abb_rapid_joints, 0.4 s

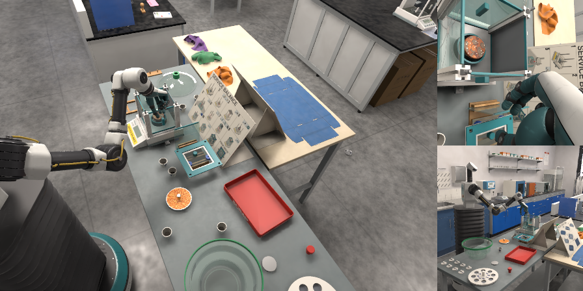R joints 35 29 92 8 -106 -4, 489 -470 263, -31 -27 -91, 94 -21 -26, 28, tips 15 25 124, 23 68 126, 6 68 125, -10 40 66, -22 39 60. Torso joints 443. Base. Camera -396 -723 1123, 64 -1 -76, 5 -100 6
MoveAbsJ [35.1,28.7,92.4,8.2,-106.3,-4.5], vmax, fine, tool0;
g_MoveTo 28.2;
Set_thumb [15.3,25.0,124.0];
Set_index [23.4,68.1,125.5];
Set_middle [6.3,68.5,125.4];
Set_ring [-9.8,40.2,66.3];
Set_little [-21.6,38.7,60.0];
Set_torso [442.8];
Set_base [0.0,0.0,0.0];

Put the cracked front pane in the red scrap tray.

MoveAbsJ [41.7,13.7,86.3,-15.1,-102.5,19.9], vmax, fine, tool0;
g_MoveTo 28.3;
Set_thumb [15.4,24.8,124.1];
Set_index [23.7,67.6,124.8];
Set_middle [6.3,68.4,125.4];
Set_ring [-9.7,40.3,65.8];
Set_little [-21.4,38.8,60.0];
Set_base [-0.2,-0.1,0.0];
